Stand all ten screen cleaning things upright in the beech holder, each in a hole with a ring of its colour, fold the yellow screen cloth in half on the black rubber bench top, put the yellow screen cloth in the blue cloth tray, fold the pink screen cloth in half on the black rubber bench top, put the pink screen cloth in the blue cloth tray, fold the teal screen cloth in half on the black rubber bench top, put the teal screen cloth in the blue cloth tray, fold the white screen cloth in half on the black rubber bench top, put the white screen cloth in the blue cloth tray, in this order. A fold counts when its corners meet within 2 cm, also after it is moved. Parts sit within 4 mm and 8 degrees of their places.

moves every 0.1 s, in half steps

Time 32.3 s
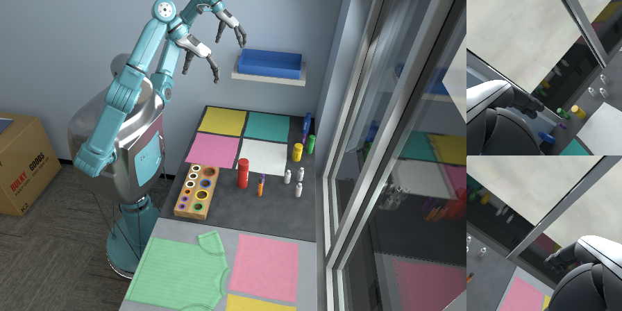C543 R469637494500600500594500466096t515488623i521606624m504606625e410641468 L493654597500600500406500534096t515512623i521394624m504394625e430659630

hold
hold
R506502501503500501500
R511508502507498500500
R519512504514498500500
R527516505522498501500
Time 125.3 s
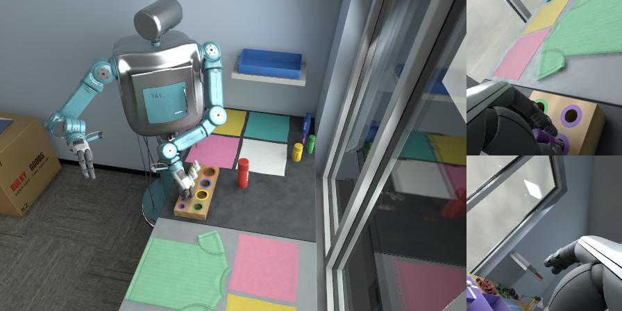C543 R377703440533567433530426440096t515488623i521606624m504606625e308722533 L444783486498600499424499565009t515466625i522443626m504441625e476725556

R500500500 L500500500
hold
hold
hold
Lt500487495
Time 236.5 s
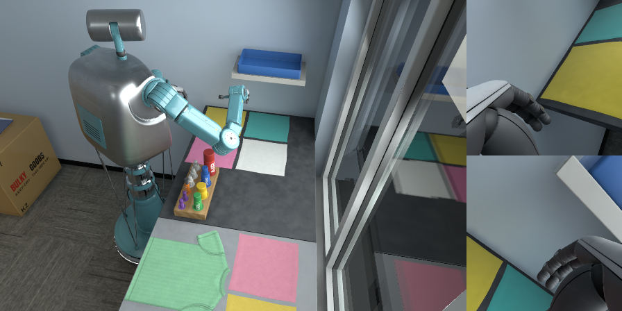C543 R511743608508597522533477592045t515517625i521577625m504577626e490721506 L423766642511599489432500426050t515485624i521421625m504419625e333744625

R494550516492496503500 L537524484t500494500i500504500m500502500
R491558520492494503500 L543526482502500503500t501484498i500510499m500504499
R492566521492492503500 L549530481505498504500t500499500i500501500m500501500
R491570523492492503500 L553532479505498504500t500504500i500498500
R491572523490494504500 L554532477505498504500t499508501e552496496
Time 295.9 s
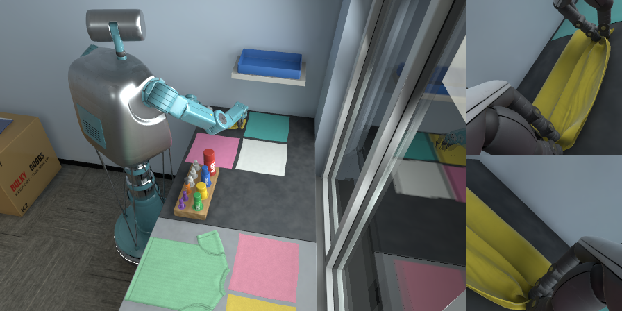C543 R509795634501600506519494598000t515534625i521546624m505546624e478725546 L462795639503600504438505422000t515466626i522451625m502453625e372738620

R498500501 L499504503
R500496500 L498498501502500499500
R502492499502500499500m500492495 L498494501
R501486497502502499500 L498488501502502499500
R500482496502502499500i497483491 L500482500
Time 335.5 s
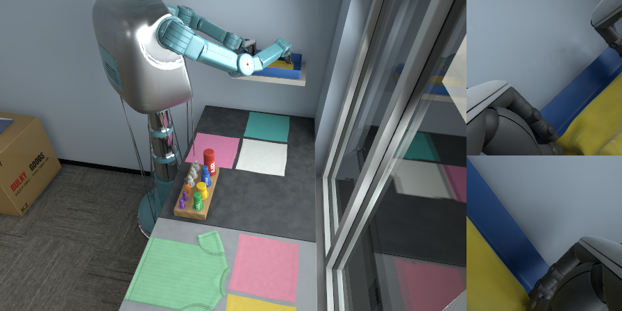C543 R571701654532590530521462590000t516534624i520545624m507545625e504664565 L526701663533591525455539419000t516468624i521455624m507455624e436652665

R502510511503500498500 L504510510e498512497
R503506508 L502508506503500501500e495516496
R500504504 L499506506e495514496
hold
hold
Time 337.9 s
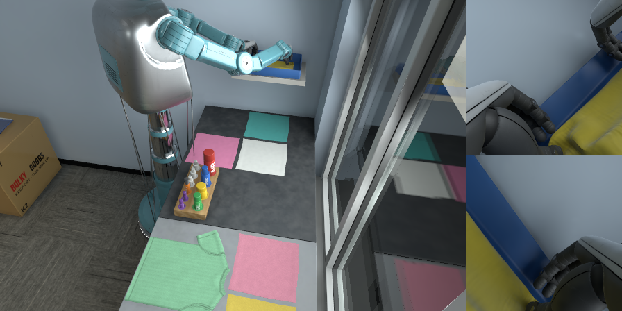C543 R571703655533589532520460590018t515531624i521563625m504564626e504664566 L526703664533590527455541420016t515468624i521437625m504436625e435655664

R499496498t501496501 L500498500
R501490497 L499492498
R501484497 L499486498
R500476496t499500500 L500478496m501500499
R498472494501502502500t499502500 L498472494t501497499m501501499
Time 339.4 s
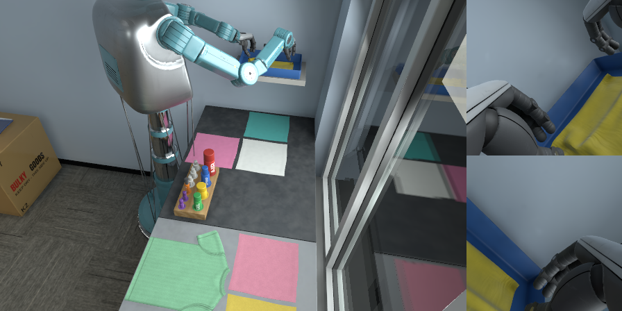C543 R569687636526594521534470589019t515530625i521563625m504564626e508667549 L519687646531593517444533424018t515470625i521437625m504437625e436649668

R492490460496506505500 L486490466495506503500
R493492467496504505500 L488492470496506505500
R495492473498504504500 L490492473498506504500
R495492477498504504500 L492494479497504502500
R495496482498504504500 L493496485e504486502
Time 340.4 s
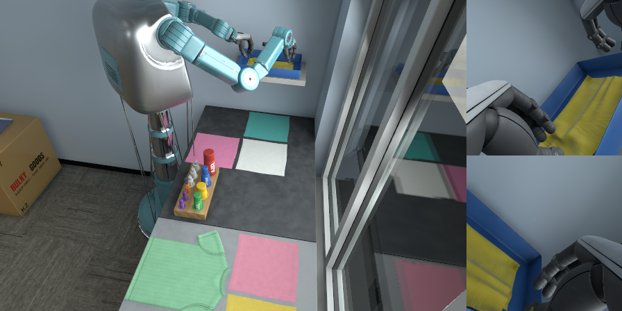C543 R567684624522596516541476588019t515530625i521563625m504564626e508669541 L515684635529595511438527427018t515470625i521437625m504437625e437646667

L500500500
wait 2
R501500502 L501502502
R500502504 L502502503
R501504509498500501500 L504504510499500503500
R502506515 L506506513
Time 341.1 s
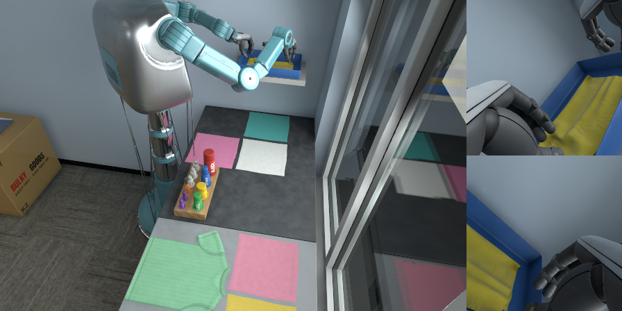C543 R567684625522596515541477588019t515530625i521563625m504564626e508668542 L516684636528595511438527427018t515470625i521437625m504437625e437646667

R504508521 L511510517499500503500
R503510524499502503500 L513512520498502504500
R505512530 L515512524499502506500
R505516535499500503500 L515514528499500506500
R504518536499500503500 L517516527499500506500
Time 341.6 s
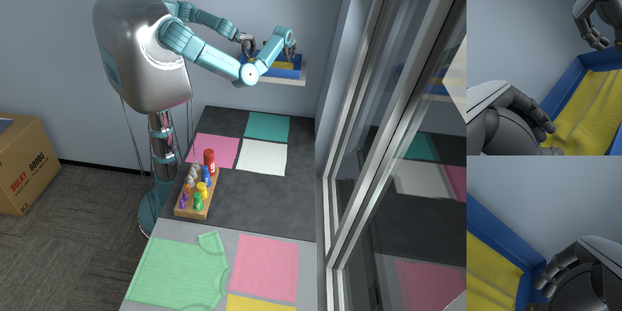C543 R568687632520597514542478588019t515530625i521563625m504564626e508667549 L519687642524597509436523427018t515470625i521437625m504437625e437646668

R506518532499500503500 L517518527498502504500
R504524526 L513524520499502503500
R503528519498500501500 L508530516499500503500
R501534509 L504534507
R500536504 L501536502e498510497
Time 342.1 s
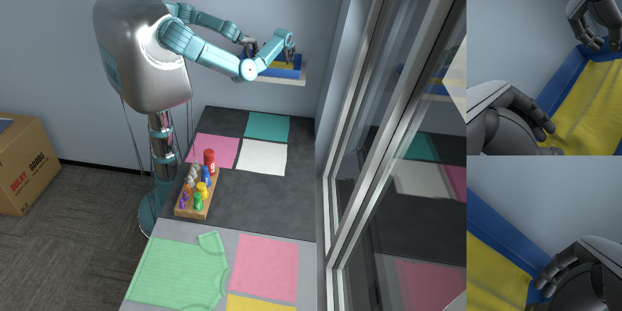C543 R568693638518597513542480588019t515530625i521563625m504564626e507666555 L521693647521597508435520427018t515470625i521437625m504437625e436649668

R500536500 L500534500
R500530500 L500530500
R500524500 L500524500
R500520500 L500518500
R500512500 L500512500
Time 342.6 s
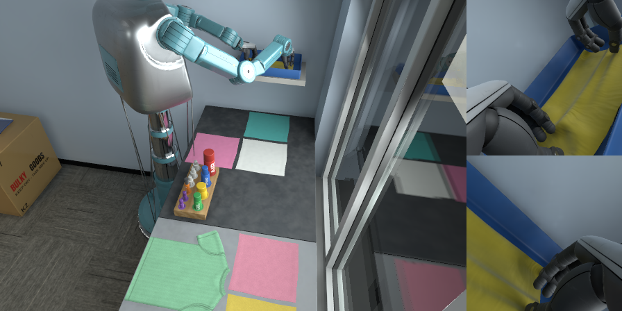C543 R568701638518597513542480588019t515530625i521563625m504564626e506668555 L522701647521597508435520427018t515470625i521437625m504437625e435651667

R500508500 L500508500
hold
hold
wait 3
R500502500 L500502500
L500504500
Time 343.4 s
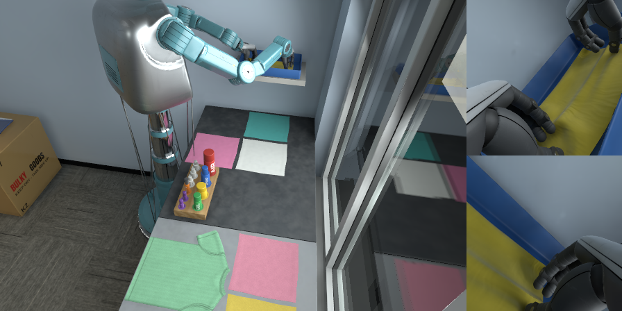C543 R568702638519597513542480588019t515530625i521563625m504564626e505668555 L522702647521597508435520427018t515470625i521437625m504437625e435652667

R500504500 L499506498
R500504500 L500506500
R500504500 L500506500
R500504500t500501499
R500506500
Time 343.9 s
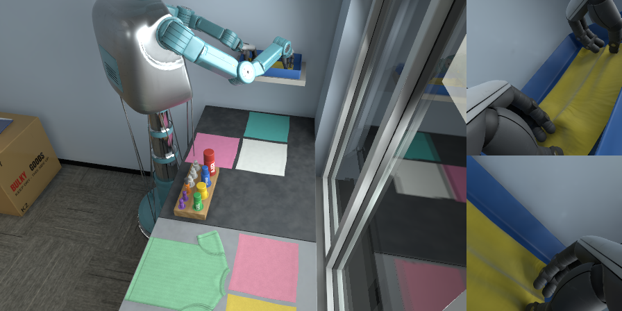C543 R568703638519597513542480588018t515530625i521563625m504564626e505669555 L521703647521597508435520427017t515469624i521437625m504437625e435652666

hold
R503506501 Lt500501500
hold
Rt501498501
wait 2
R501504502 L502504503
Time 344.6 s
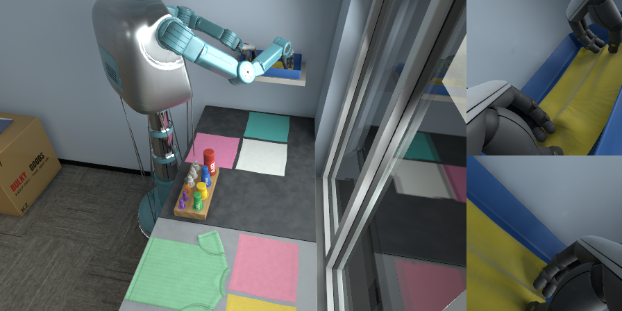C543 R568703638519597513542480588017t515531624i521563625m504564626e505669555 L521703646521597508435520427017t515469624i521437625m504437625e435652666

R503504505t501497501 L505504504t500502500
R507504507 L506504506
R508504509 L506504506
R508506509 L505504508
R508506509 L505506508
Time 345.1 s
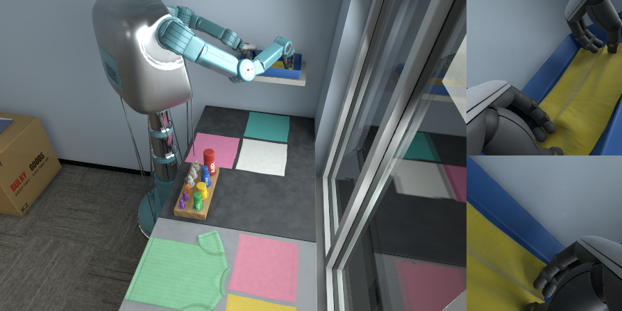C543 R569703639518597513542480588019t515530625i521563625m504564626e506667558 L522703647521597508435520427018t515470624i521437625m504437625e435652666

R510506508 L505506508
R510506508 L504504507
R508504509 L507504507t499501501
R508504509 L507506507
R508506509 L505506508
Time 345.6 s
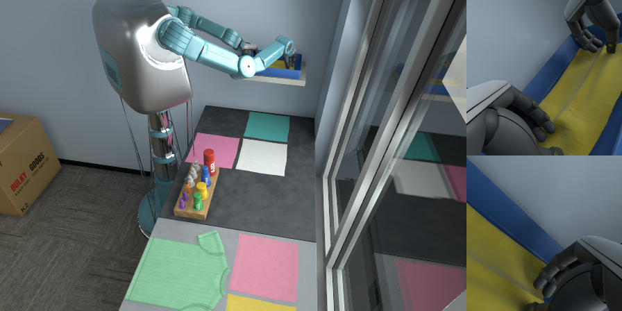C543 R571703642518597513542480588019t515530625i521563625m504564626e506665561 L524703649521597508435520427018t515470624i521437625m504437625e435652666

R510506508 L504506507
R507504507t501500500 L504506507
Rt500500499 L503506505
hold
hold
hold
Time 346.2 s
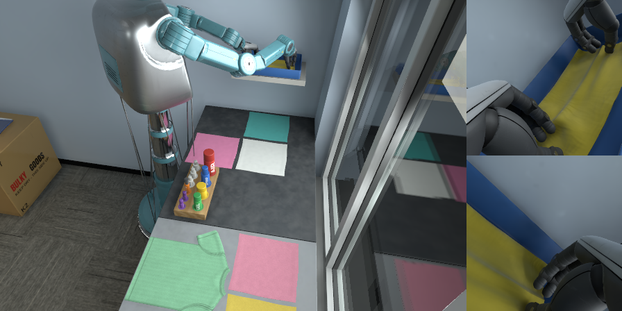C543 R572703643519597513542480588019t515530624i521563625m504564626e506663563 L524703649521597508435520427018t515470625i521437625m504437625e436652666

R503504501t500500501 Lt500501500
hold
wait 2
R501504502499500503500
R501504502498502504500
R503504501496502505500t500498500
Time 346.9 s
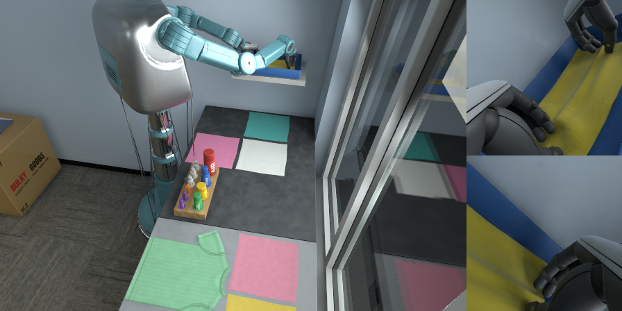C543 R572703643517598513543481588018t515531624i521563625m504564626e507662563 L524703649521597508435520427018t515469624i521437625m504437625e436652666

R503504501494502506500
R503504501494502506500
R503504501493502507500t500498501
R504502502491502508500
R504502502492504510500 Lt500502501
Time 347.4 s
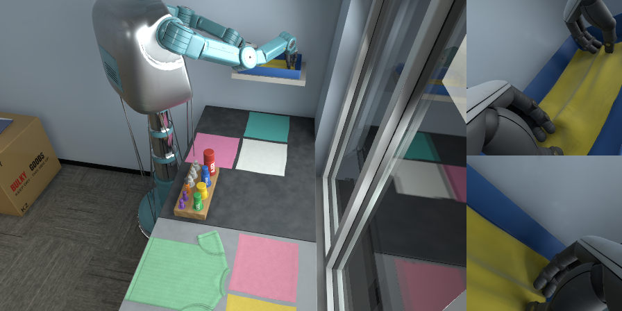C543 R573704643512599506545489588018t515531624i521563625m504564626e507657568 L524703650521597508435520427018t515469624i521437625m504437625e436652666

R503502501494504509500t500497501
R503502501494502506500
R503502501496502505500 Lt500502500
hold
R501502502498500501500t500499500
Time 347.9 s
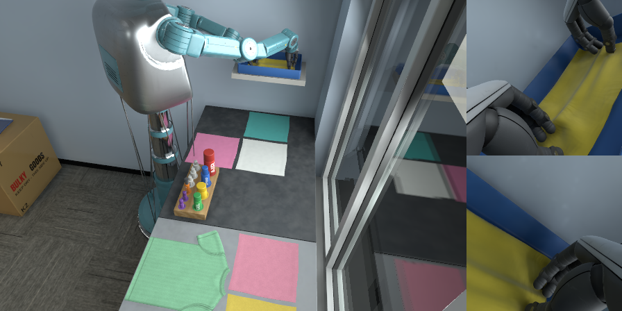C543 R573704643506600501548496588019t515530625i521563625m504564626e508651572 L524703650521597508435520427018t515470625i521437625m504437625e436652666

hold
R502502499
Rt500499499
hold
hold
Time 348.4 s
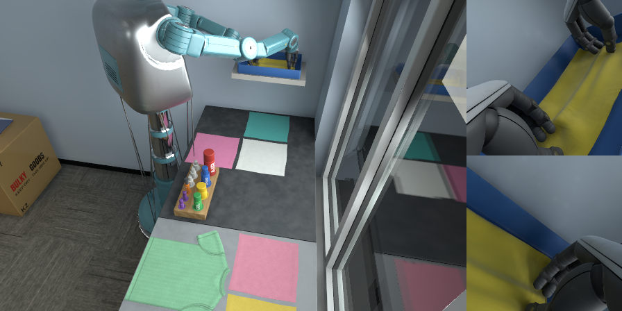C543 R573704643506600501548496588019t515530624i521563625m504564626e508650573 L524703650521597508435520427018t515470624i521437625m504437625e435652666

hold
R503500505t501503499i500498499m500498499
R505500508t501512497i500493498m500495498
R507500512t502521494i499487496m500492497e495442541
R504502510t502524492i499485495m500492497e491424549 L499504503
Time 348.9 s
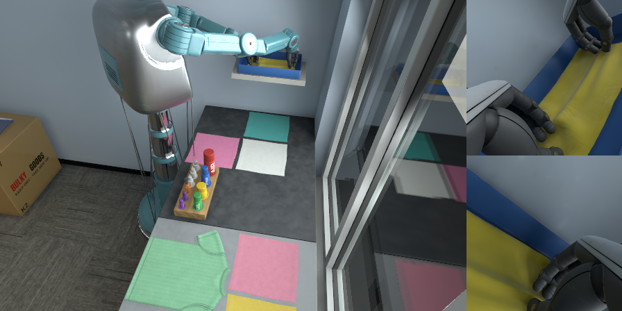C543 R574704644506600501548496588005t516539622i521557623m504560624e507645577 L524703650521597508435520427018t515470624i521437625m504437625e435652666

R499500506m500494498
Rt502515494i500489496m500495499 Lt500501501
Ri500488495
Rt502515493i500487495m501496499
Rt502516493i499486495m501496499
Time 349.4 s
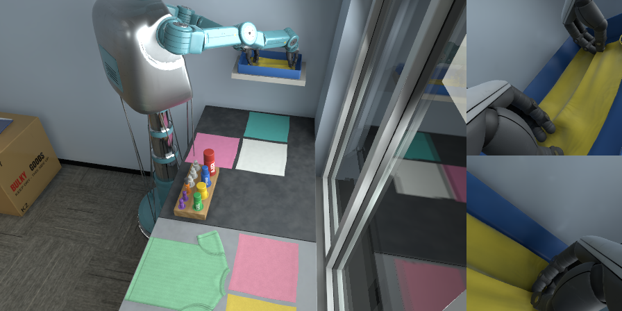C543 R574704645506600501548496588000t516544621i521555623m504554623e506638581 L524703650521597508435520427018t515470625i521437625m504437625e435652666

Rm500495499
Rt502517493
Rt503518492i499486494m500495498
R500502500m501495498
R500504500i499486494
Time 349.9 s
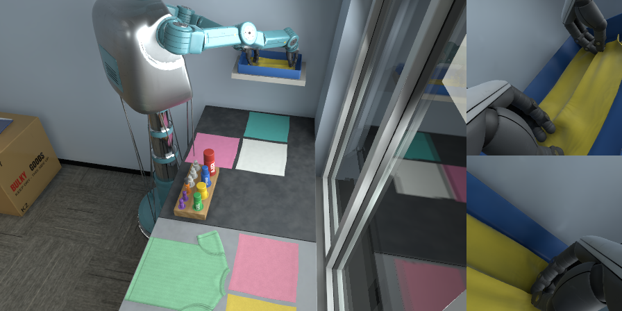C543 R574704645506600501548496588000t515545621i521553623m504553623e506638581 L524703650521597508435520427018t515470625i521437625m504437625e435652666

Rt503517492m500494497 Lt499502500
hold
hold
hold
R503504501e502536477 Lt499501500
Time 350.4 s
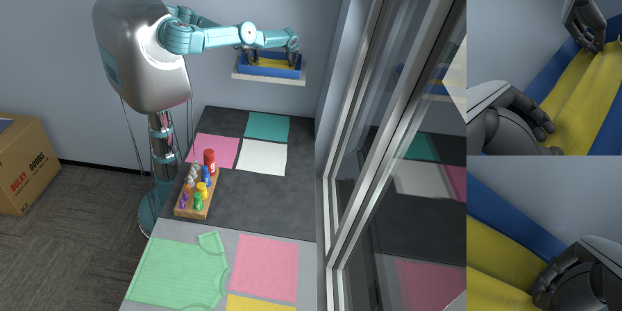C543 R574704645506600501548496588000t514546621i522551623m504553624e506637581 L524703650521597508435520427018t515470625i521437625m504437625e435652666

R502504499502500499500e508566460
R499504498502500496500
R499502498503500493500
R498502501505500492500
R498502501506500491500
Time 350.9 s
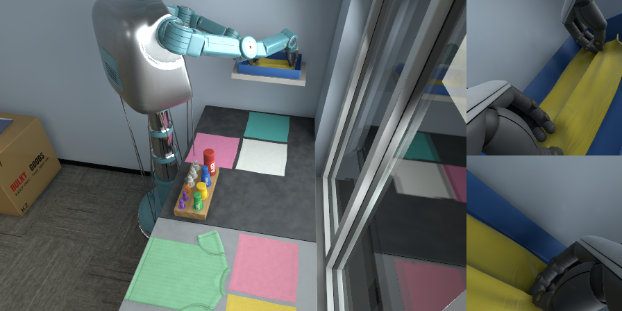C543 R574704645510599503547492588000t514546621i522551623m504553624e507651573 L524703650521597508435520427018t515470624i521437625m504437625e435652666

R500502500508500490500 Lt500502500
R501500502508498490500
R502500503508498490500
R503500505508498490500
R504500507508500490500
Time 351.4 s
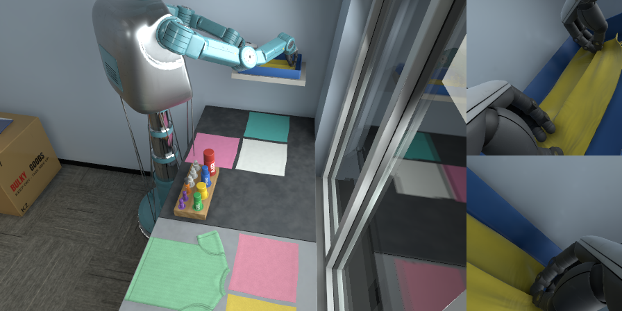C543 R574703646518598511545482587000t514546621i522551623m504553624e507658567 L524703650521597508435520427018t515470624i521437625m504437625e435652666

R504500507508500490500
R504500507507498493500
R503500505506498494500m501493497
R502500503504500495500
R501500502503500498500
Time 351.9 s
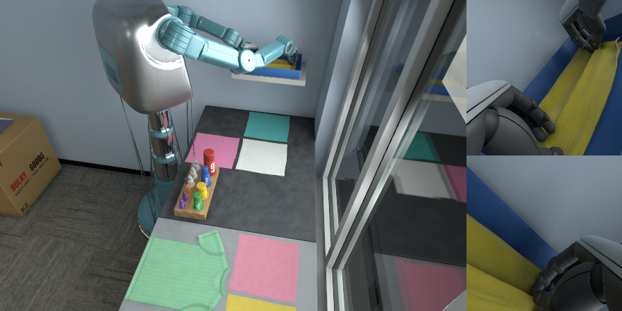C543 R575703647525596516543474586000t514547621i522551623m504553624e506661565 L524703650521597508435520427018t515470624i521437625m504437625e435652666

Ri498488495
hold
Lt499501501
Rt504516492i497487494
hold
Rm501493497
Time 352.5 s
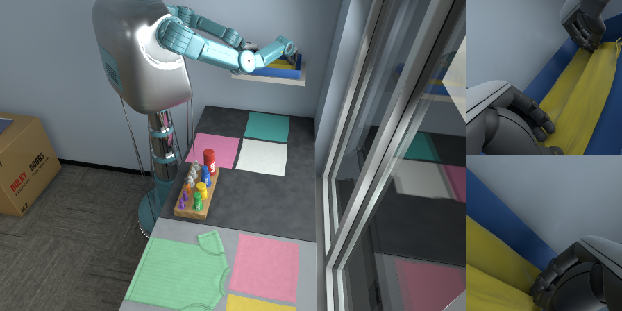C543 R575703647525595517543473586000t514547621i521552624m504553624e506661565 L524703650521597508435520427017t515469625i521437625m504437625e435652666

hold
R501500502
Rt504517492
R501500502
hold
Rm500493496 Lt500502500
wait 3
L501504502499498503500
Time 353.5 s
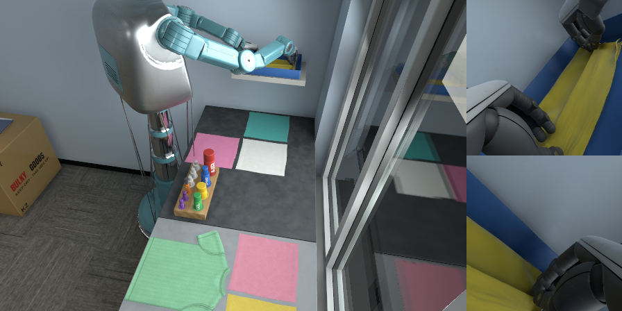C543 R575703647525595517543473586000t513547621i520552624m503552624e506661565 L524703650521597508435520427018t515470624i521437625m504437625e435652666

L501504502497498507500
L501504502497496507500
L501504502495496508500
L499504503495494510500
L501504502495494510500
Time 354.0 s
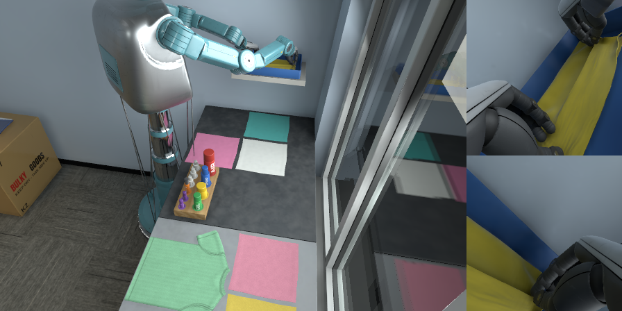C543 R575703647525595517543473586000t513547621i520552624m503552624e506661565 L524703650515599505437513424017t516469624i521437625m504437625e437651664

L501504502496494509500t499503501
L500504500496494509500
L500504500496496509500
L499504503496496509500
L499504503497496507500t498504500
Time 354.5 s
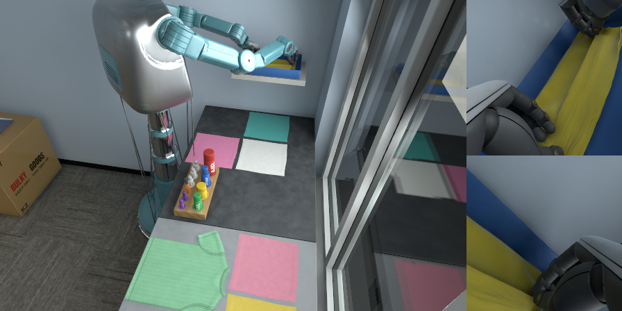C543 R575703647525595517543473586000t513547621i520552624m503552624e506661565 L524704650507600502439506421017t516469624i521437625m504437625e439649661

hold
hold
hold
L502502503t499500501i500503500m500502500
L504502507t499497501i500505500m500505500
L505502508t500496500i500505500
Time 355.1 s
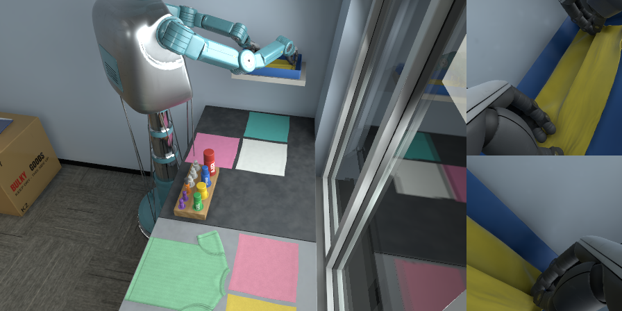C543 R575703647525595517543473586000t513547621i520552624m503552624e506661565 L524704651505600501440504420016t515470625i521439626m504438625e440649660

L505502511t500494500i500506500m500505500
L505504511t500494500i500506500m500505500
L506502510i500506500m500505500
L505502508t500495500i500506500m500505500
L505502508t500494500i500506499m500505500
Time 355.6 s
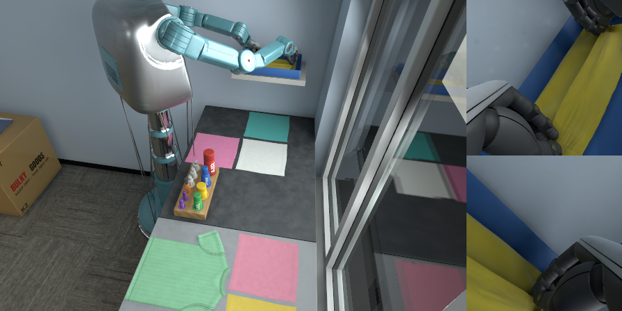C543 R575703647525595517543473586000t513547621i520552624m503552624e506661565 L526704653505600501440504420002t515463625i521447626m504445626e440649660

Lt500493500i500507499m500505500
L502504503t500492499m500506499
Lt499492499m500506500
Lt500490496i499505498m500503498
Lt501480493i498512495m500505497
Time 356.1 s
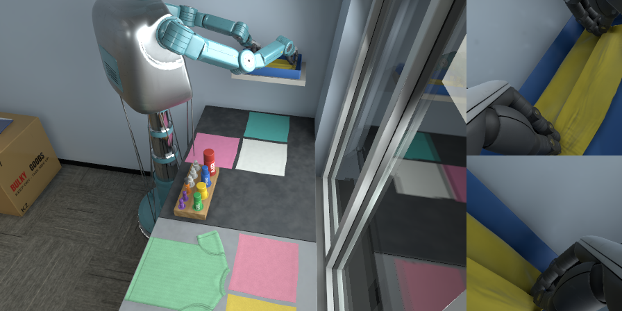C543 R575703647525595517543473586000t513547621i520552624m503552624e506661565 L526704653505600501440504420000t515460626i522451625m504451626e440649659

Lt503470487i497518491m501508495
Lt504468486i497519491m501508496
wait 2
Li497520490
hold
R501500502 L500500500
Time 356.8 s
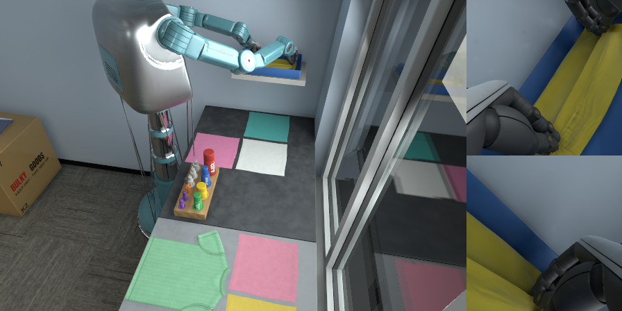C543 R575703647525595517543473586000t513547621i520552624m503552624e506661565 L526704654505600501440504420000t515456625i522451625m506453624e440649659

L499500503502500499500
R502500503 L500498504503498498500t504472487
R502500503 L500496504502498496500
R503498505 L502496503502500496500
L500496504502500496500
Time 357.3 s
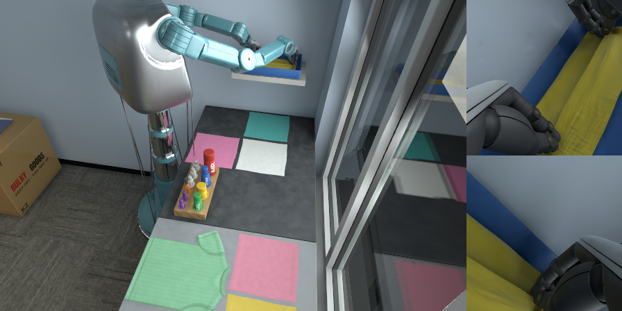C543 R576703648524595517543473586000t513547621i520552624m503552624e506660567 L526703654508600503441507420000t515456625i522451625m506453624e440649660

hold
R501500502 Lm499507496
L502500499502500499500
hold
L500500500t504472487
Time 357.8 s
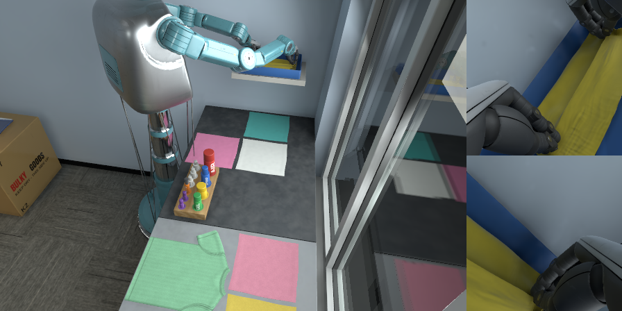C543 R576703649525595517543473586000t513547621i520552624m503552624e506660567 L526703655509600504441509420000t514455625i522451625m504454624e439649660

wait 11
Lt504473487
Rt504513494i500489495m501495497 Lt504479490i497514493m500504497
Rt503500500i500499499m501502500 Lt502495497i499502498m500494501
Rt502487503i500508501m501508501 Lt501512500i500488501m500490501
Rt501484503i500510501m501510501 Lt501512500m499486501
Ri500509501m500508501 Lt500513501i500490501m500489502
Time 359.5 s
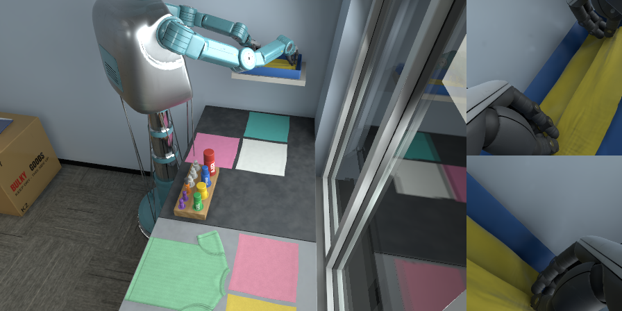C543 R576703649525595517543473586005t515539623i521557625m504559625e506660567 L526703655509600504441509420001t515461624i523443626m504445625e439649661

Li499494500m500493501
Lm501497500
hold
hold
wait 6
R500498500 L500498500
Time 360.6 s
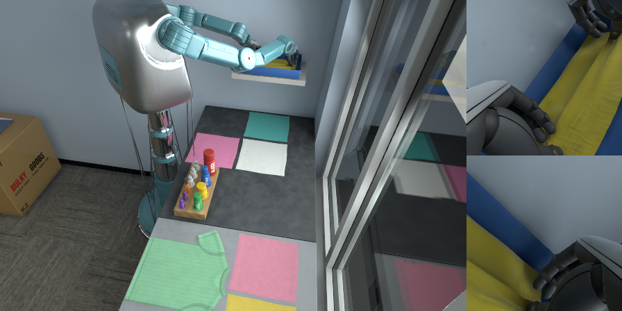C543 R576703649525595517543473586016t515531624i521563625m504562625e506660567 L526703655509600504441509420015t515468625i522437626m504438625e439649661

R500496500 L499494498
R499490498 L499490498
R499486498 L500486500
R499482498 L500482500
R499476498 L499478498
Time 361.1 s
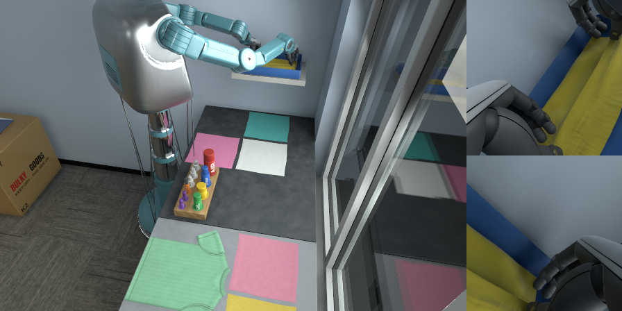C543 R576699648525595517543473586016t515531624i521563625m504562625e506660566 L526699655509600504441508420015t515468625i522437626m504438625e439648661

R498474494 L497474495499502498500
R495474489 L492472491501502497500
R492476479 L481474486501504494500e493488526
R488476470498500501500 L476478480502506492500e487494532
R485478465 L471480476501508490500
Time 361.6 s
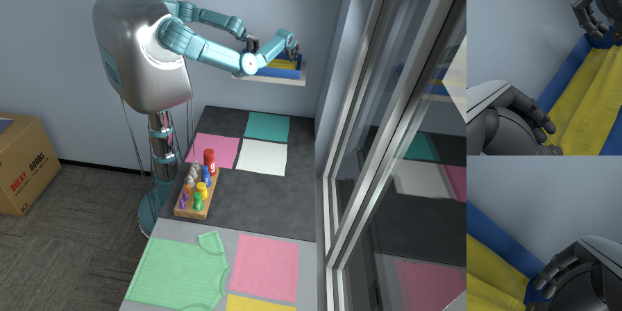C543 R574693643524596517544474586016t515531624i521563625m504562625e508662560 L522693651514599505438512422015t515468625i522437626m504438625e438646667

R483480466498500501500e505512456 L471480473501510490500
R486484466 L473482477502508492500
R488484470498500501500 L477486479502508492500
R488488474498500501500 L478488481501506494500
R490488480 L481490486500506496500
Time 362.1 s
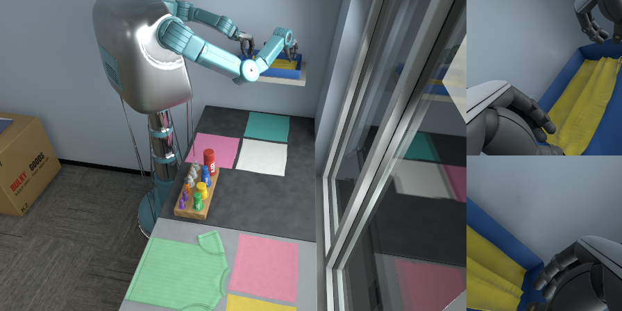C543 R571689636524596516544475586016t515531624i521563625m504562625e509665551 L517689645521598505435518427015t515468625i522437626m504438625e434647672

R492492484498500501500 L485492488500504496500
R494494487 L489494490501502497500
R498496489 L493496493502502499500
R498496494 L497496495502502499500
hold
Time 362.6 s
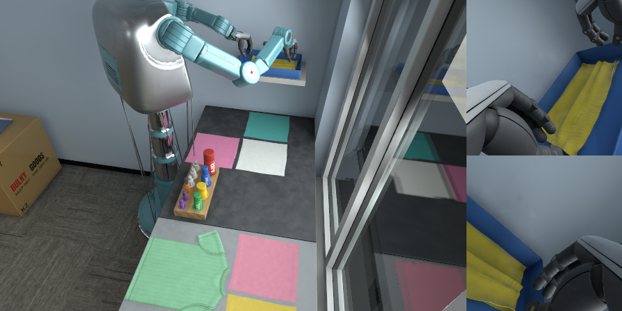C543 R570687632524596515544476587016t515531624i521563625m504562625e509666547 L514687643524597505433520429015t515468625i522437626m504438625e433647674

R500500500
hold
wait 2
B494502493
B484506481
B473511468
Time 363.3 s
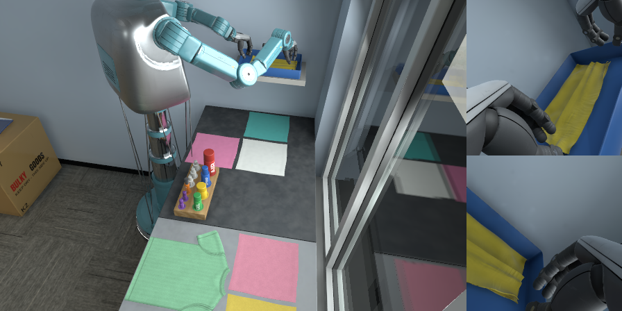C543 R569688628524596514546476586016t515531624i521563625m504562625e505665544 L514687640524597504431520430015t515468625i522437626m504438625e432647672

B463515456
B454519445
B448522437
B444525432
B441526429
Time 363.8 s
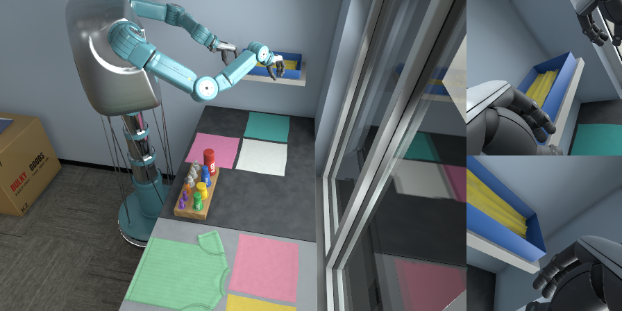C543 R544687581527596508565476572016t515531624i521563625m504562625e468665518 L494687606524597499417520449015t515468625i522437626m504438625e424647659

B441526428
B443525431
B448523436
B454520444
B462516453
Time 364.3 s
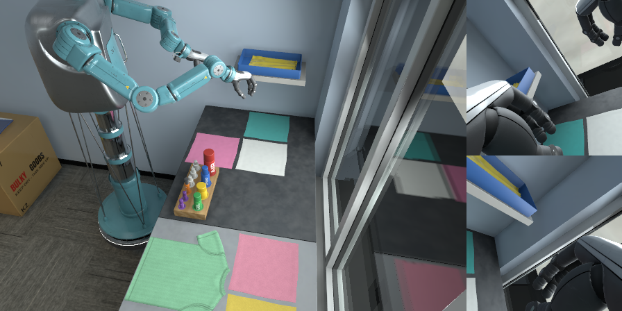C543 R509687542528596502580475554016t515531624i521563625m504562625e418666499 L466687579524597493407521470015t515468625i522437626m504438625e411647646

L504502502 B471512464
B481508477
B492503490
hold
hold
